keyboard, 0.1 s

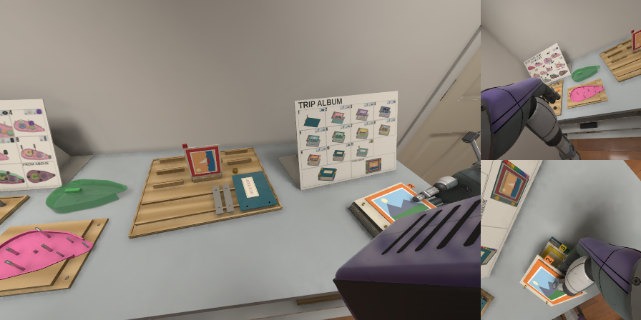R 478 368 284, -93 29 -21, 27 95 14, 0, tips 15 38 124, 21 53 126, 4 53 125, -13 50 121. L -423 88 -107, 0 100 0, 49 0 -87, 96, tips 15 12 123, 21 -106 124, 4 -106 125, -13 -107 122. Base. Head -29 39. Camera 450, 0 63 78, 100 0 0

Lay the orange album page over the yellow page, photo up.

R> l2 thumb -1 -1 0 index 0 2 0 middle 0 2 1 ring 0 2 0
